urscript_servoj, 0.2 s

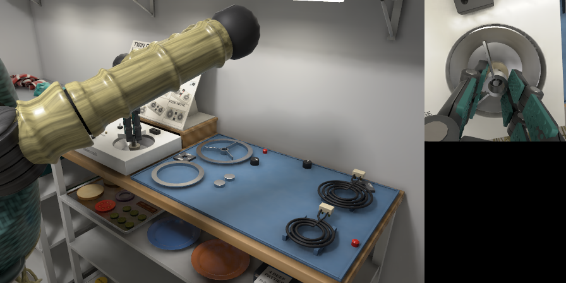R joints 112 22 69 117 -77 -71 119, 582 67 950, 0 0 -100, -51 -86 0, 29. Torso joints 615. Base. Camera -146 -884 1444, 71 58 -41, 63 -77 0
servoj([1.9466, 0.3899, 1.2086, 2.0358, -1.3417, -1.2354, 2.0773])
rq_move(189)
set_torso([0.615])
set_base([0.000, 0.000, 0.0000])

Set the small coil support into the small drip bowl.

servoj([1.9451, 0.3899, 1.2064, 2.0374, -1.3443, -1.2323, 2.0783])
rq_move(254)
set_base([0.000, 0.000, -0.0001])
